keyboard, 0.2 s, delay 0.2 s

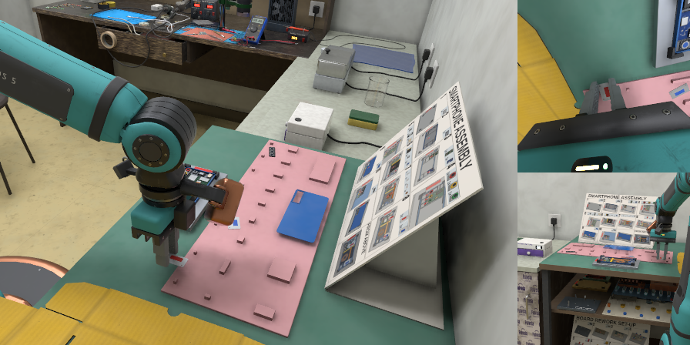R -111 487 472, 0 100 0, 32 0 95, 19. Camera 523, 5 55 83, 100 -9 0

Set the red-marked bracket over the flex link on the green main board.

> d2 w48 x2
